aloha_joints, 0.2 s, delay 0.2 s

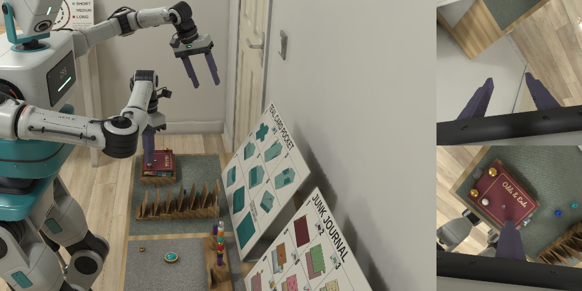R joints 80 0 -85 94 -100 96 47, 359 76 79, 0 0 -100, 71 -70 0, 0. L joints 97 65 -79 105 -99 94 -67, 512 364 229, 33 9 -94, -91 28 -30, 70. Torso joints 339. Base. Camera 649 -1257 865, -5 88 -48, 100 7 2
[1.694, 1.139, -1.376, 1.832, -1.731, 1.649, -1.171, 0.54, 1.390, 0.003, -1.476, 1.644, -1.744, 1.679, 0.828, 0.00, 0.339, 0.000, 0.000, 0.000]

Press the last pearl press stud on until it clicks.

[1.694, 1.139, -1.376, 1.831, -1.731, 1.648, -1.172, 0.54, 1.376, 0.005, -1.491, 1.641, -1.760, 1.664, 0.825, 0.00, 0.339, 0.000, 0.000, 0.000]
